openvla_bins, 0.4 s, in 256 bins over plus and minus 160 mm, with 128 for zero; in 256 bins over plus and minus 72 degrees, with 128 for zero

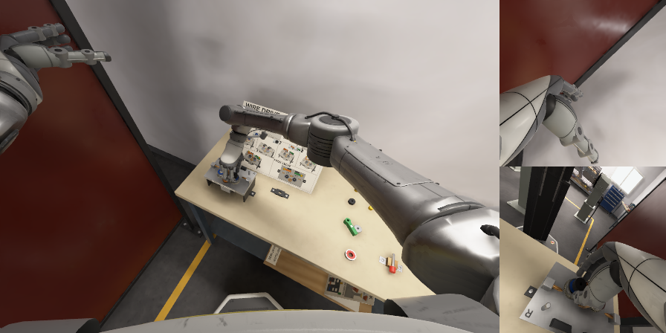R -62 31 807, 0 62 78, -51 67 -54, 29, tips 15 28 135, 26 73 135, 7 73 135, -11 44 71. L -314 -226 365, 51 -61 61, 85 45 -27, 104, tips 9 10 133, 25 -112 135, 6 -113 135, -11 -113 131. Base. Camera 781, 0 -62 -78

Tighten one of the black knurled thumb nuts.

128 129 131 128 128 128 17 129 132 128 128 123 128 128 123 128 128 128 128 127 128 128 128 128 128 255 128 128 128 128 128 128 128 128 128 128 128 128 128 128 128
